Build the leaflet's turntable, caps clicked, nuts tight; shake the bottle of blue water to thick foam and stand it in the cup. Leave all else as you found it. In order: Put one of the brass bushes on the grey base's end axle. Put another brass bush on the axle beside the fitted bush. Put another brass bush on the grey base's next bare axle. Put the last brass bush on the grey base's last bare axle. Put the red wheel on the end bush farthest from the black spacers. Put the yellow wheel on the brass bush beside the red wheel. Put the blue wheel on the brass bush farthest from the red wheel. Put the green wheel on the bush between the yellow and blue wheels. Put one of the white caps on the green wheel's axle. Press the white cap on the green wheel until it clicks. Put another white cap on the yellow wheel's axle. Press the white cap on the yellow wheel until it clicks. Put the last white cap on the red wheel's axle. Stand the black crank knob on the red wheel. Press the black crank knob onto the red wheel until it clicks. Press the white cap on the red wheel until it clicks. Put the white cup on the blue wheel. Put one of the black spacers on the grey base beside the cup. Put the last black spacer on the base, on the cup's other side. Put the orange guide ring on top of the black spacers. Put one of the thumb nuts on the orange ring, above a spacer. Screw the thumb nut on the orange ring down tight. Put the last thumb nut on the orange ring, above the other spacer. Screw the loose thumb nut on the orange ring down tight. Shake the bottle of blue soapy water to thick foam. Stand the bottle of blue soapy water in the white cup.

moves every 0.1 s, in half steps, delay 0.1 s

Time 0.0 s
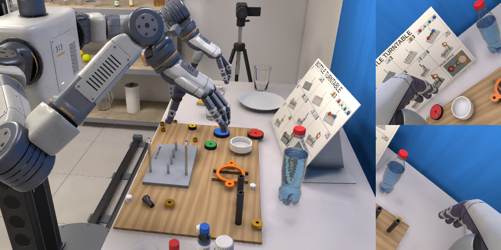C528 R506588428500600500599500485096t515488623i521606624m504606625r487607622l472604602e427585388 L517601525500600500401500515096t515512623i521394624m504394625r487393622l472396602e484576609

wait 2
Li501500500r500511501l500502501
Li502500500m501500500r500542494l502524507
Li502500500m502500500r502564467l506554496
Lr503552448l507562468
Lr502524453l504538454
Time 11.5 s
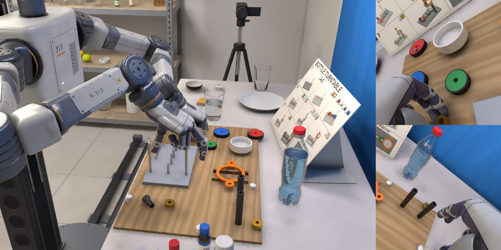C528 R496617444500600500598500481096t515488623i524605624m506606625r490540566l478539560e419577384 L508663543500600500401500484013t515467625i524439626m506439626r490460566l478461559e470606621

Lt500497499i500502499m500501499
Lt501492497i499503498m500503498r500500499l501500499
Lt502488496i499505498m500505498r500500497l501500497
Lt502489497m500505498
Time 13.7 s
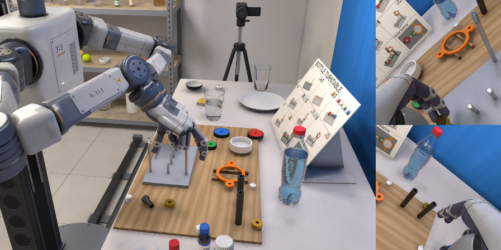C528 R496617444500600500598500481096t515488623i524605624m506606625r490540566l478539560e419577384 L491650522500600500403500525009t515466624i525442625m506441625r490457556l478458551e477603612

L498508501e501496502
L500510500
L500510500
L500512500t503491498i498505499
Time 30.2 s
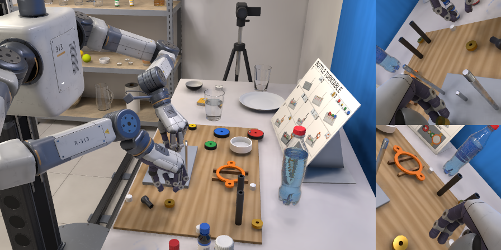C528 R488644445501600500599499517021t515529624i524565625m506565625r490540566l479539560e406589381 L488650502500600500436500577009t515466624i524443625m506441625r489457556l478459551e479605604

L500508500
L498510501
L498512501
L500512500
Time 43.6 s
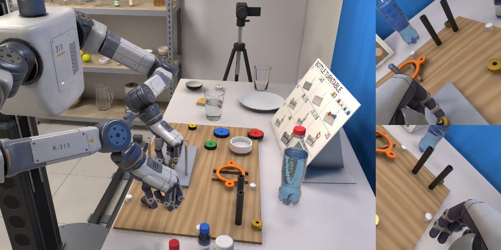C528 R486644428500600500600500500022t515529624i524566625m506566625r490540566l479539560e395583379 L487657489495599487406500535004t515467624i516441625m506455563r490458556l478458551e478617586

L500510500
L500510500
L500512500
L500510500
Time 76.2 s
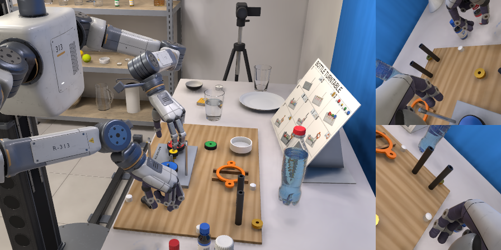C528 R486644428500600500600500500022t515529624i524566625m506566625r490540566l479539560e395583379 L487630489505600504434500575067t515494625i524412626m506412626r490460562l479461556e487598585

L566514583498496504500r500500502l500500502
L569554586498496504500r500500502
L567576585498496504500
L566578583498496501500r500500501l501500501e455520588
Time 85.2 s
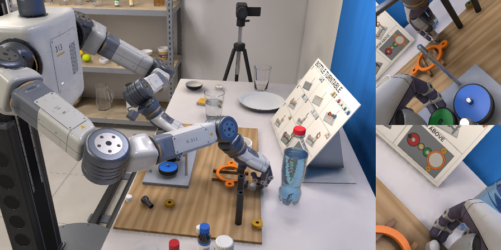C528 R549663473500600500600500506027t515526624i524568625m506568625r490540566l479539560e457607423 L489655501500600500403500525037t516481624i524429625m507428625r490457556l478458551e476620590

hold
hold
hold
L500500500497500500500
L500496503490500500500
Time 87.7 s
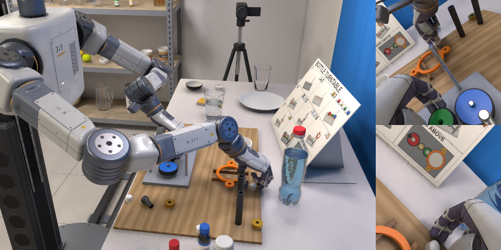C528 R549663473500600500600500506027t515526624i524568625m506568625r490540566l479539560e457607423 L489654501500599485403503525037t515481624i524429625m507428625r489457556l478458551e472622597

L500502500t503485497
L500506500503500500500
L499510498504500499500
L499510498506500498500
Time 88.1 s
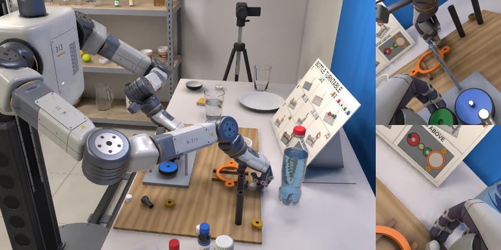C528 R549663473500600500600500506027t515526624i524568625m506568625r490540566l479539560e457607423 L489654502500599486403503525037t516481624i524429625m507428625r489457556l478458551e472622597

L499510498506500498500
L500512500504500499500
L500512500
L500510500
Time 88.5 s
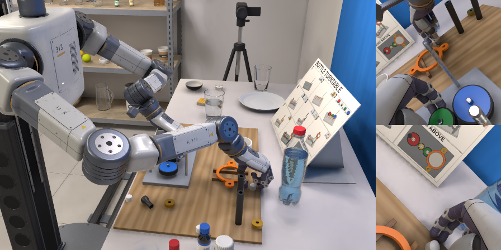C528 R549663473500600500600500506027t515526624i524568625m506568625r490540566l479539560e457607423 L489656501501599490403503525037t516480624i524429625m507428625r489457556l478458551e472623595

L500508500
hold
hold
Rt500505500i500496500m500495500 L500502500t500489498i499506499m500505498
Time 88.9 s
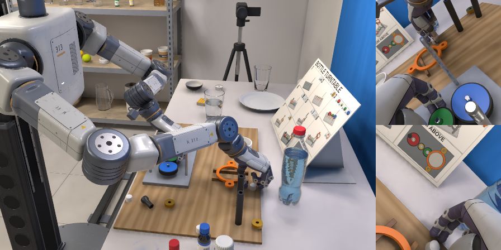C528 R549663473500600500600500506027t515526624i524568625m506568625r490540566l479539560e457607423 L489658501501599490403503525037t516480624i524428625m507428625r489457556l478458551e472623595

L500500500t500496500i500502500m500502500
Ri500496500m500495500 L500498500t500501500i500499500m500499500
Rt500504500i499496500m500495500 L500494500t500503500i500497500m500497500
Ri500496500m500495500 L501474502t500505500i500495500m500495500
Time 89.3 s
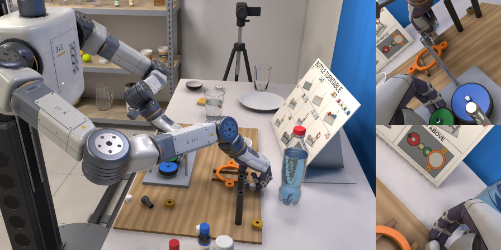C528 R549663473500600500600500506018t515530624i524563625m506563625r490540566l479539560e457607423 L489658501501599490403503525040t516482624i524427626m507427626r489457556l478458551e472623595

Rt500503500i500496500m500495500 L507452507t500506500i500493500m500493500r500502504l500502504e517476500
Rt500499500i500495500m500497500 L525440524503500500500t499503500i500495500m500495500l500501503e522462517
Ri500495500m500500499 L548444547t499500500r500502507l501502506
Rt500503499i499499500m500498499 L570458571503500500500r500500504l501501503
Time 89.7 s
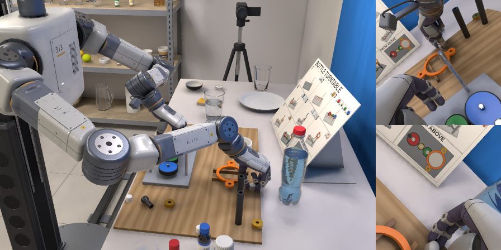C528 R549663472500600500600500506013t515531625i524559626m507559626r490540566l479539560e457607423 L492648505501600491403503525051t516487624i524421625m507420626r490459559l478460554e475619596

Rt500510498i499499499m500496498r500501498l500500499 L583476586504500499500r500500504
Ri499500499r500500497l501500497 L590488593506500501500l500500502
R500496500i500498499 L590494593506500501500r500500502e481456577
R495478503i499496499r500500497l501501497 L592494594504500499500r500500502
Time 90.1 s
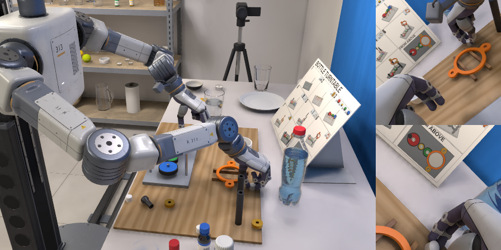C528 R549663473500600500600500506012t515533624i524560625m507558625r490540564l479539558e457607423 L509644522500600494403502525050t515486624i524420625m507420626r490459564l478461557e473611611

R488458514r500500497l501500497 L590494593504500499500l501500502
R469452536500498500500 L585494589504500499500r500501501
R450456560500496500500t501508497m499495498r500500497l500500498 L579496584504498499500
R431462579500494500500t501509497l500500498 L572496574504498499500r500501501
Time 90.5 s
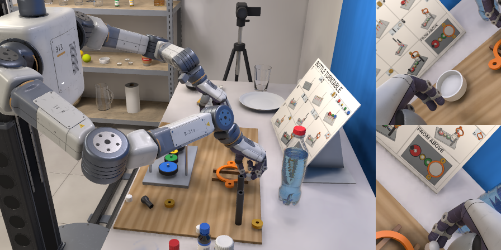C528 R545655477501600500600499507012t515533624i523559626m507558625r490540561l479539555e456605421 L526642541500600497403501525050t515486624i524420625m507420626r490459566l479461559e469603624

R418466588500494500500t501510497i500496498r500501497l500501498e502498503 L564498565
R407466583501494502500t500511497i499495498m500495498l500501498 L554500555503500500500
R399462572500494503500r500501498 L544504545
R391462553500494503500t500510497m500494498r500501498l500501499 L533508533502500499500
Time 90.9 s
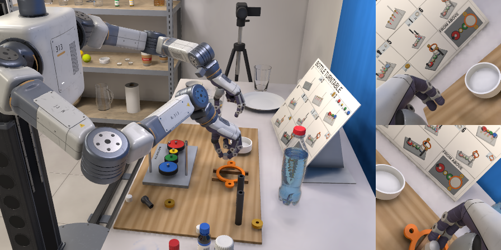C528 R528648494501600500599499511011t515533624i524560625m506558625r490541558l479540552e456605421 L539642554499600499403500525050t515486624i524420625m507420626r490460566l479461560e467600628

R385460538500494500500l500501499 L522512524
R386464519500494500500e488496479 L511508512502500499500
R389470510r499501499e488494476
R402490503500496503500 Le501494502
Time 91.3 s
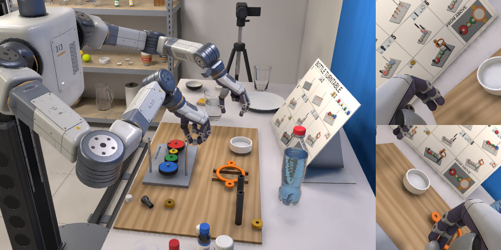C528 R505640501502600500599498515011t515533624i523560625m506558625r490541556l478541551e454606419 L543644558500600500403500525050t515486624i524420625m507420626r490460566l479461560e466600629

R418510502500496503500
R441532500 L500500500
R464546501
R483546500
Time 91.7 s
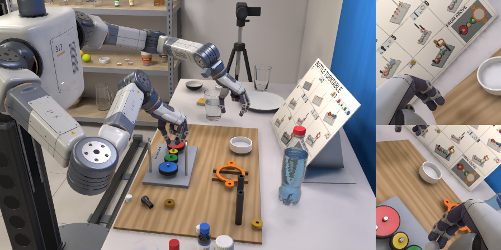C528 R489643501501600500599499516011t515533624i523560625m506558625r490542556l478541551e451608416 L543644558500600500403500525050t515486624i524420625m507420626r490460566l479461560e467599629

R494536499
R500522500
hold
hold
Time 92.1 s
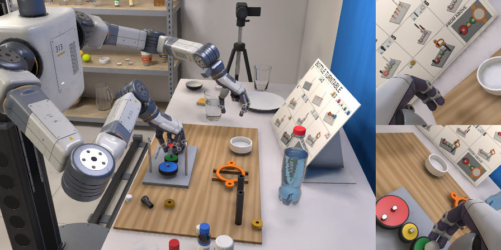C528 R488649501500600500599500516011t515533624i523560625m506558625r490542556l478541551e448612415 L543644558500600500403500525050t515486624i524420625m507420626r490460566l479461560e467599629

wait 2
R502502499
R503506500
R502510499
R500510500
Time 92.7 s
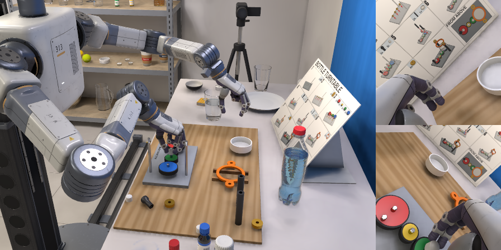C528 R488650501500600500599500517011t515533624i523560625m506558625r490542556l478541551e448612415 L543644558500600500403500525050t515486624i524420625m507420626r490460566l479461560e467599629

R500510500
R500510500
R500512500
R500510500
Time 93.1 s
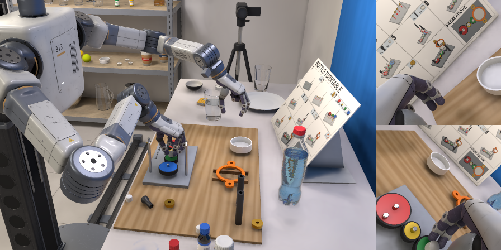C528 R488652501500600500599500517011t515533624i523560625m506558625r490542556l478541551e447613415 L543644558500600500403500525050t515486624i524420625m507420626r490460566l479461560e467599629

hold
hold
Rt499507498i500496499m500495498r500501500
Rt500502499i500499499m500498499
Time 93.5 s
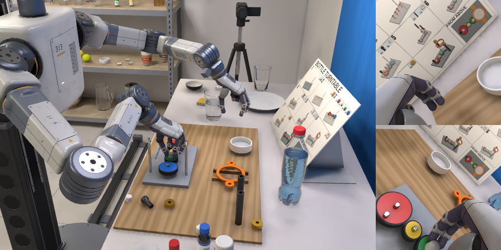C528 R488653501500600500599500517011t515533624i523560625m506558625r490542556l478541551e447614415 L543644558500600500403500525050t515486624i524420625m507420626r490460566l479461560e467599629

Rt500499500i500501500m500501500r500499500
Rt500497500i500504500m500503500r500499500
Rt500496500i500505500m500505500
hold
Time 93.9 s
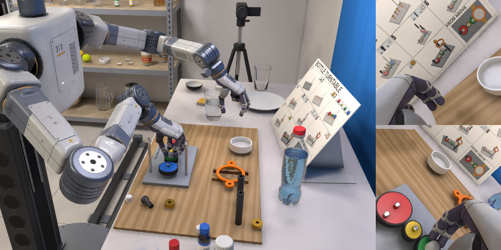C528 R488653501500600500599500517015t515531624i524562625m506560625r490542556l478541551e447614415 L543644558500600500403500525050t515486624i524420625m507420626r490460566l479461560e467599629

Rt500499500m500505500r500500501l500500501
Rr500500503l500500503
R500496500r500499504l500499503
R500480500r500499507l501498505
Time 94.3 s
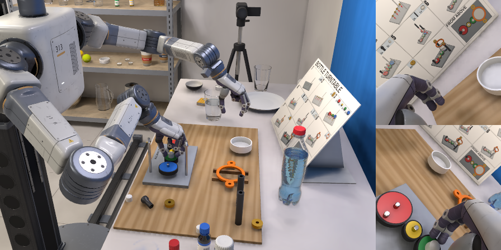C528 R488653501500600500599500517022t515529624i524565625m506565625r490541558l478541553e447614415 L543644558500600500403500525050t515486624i524420625m507420626r490460566l479461560e467599629

R499466498r500499505l501499503
R492470496r500500504l500500503
R486482490r500500502l500500502
R480496489r500500502
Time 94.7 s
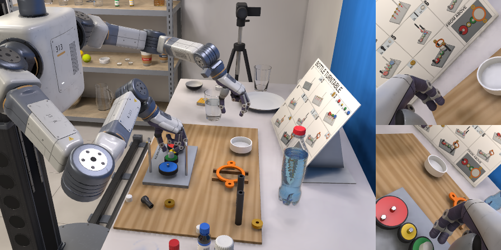C528 R487648501500600500599500517022t515529624i524565625m506565625r490540564l478540557e448612415 L543644558500600500403500525050t515486624i524420625m507420626r490460566l479461560e467599629

R480506489e492496486
R487516492l501500501
R495520496
R499520498
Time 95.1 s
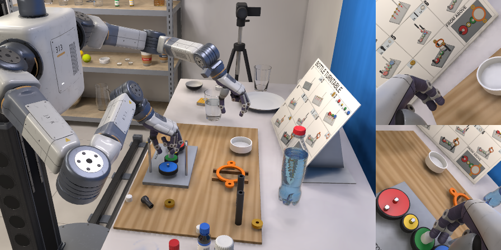C528 R484649499500600500599500517022t515529624i524565625m506565625r490540566l479540559e446612412 L543644558500600500403500525050t515486624i524420625m507420626r490460566l479461560e467599629

R497520500i500501501l500499501
R496520498 L500502500
hold
hold
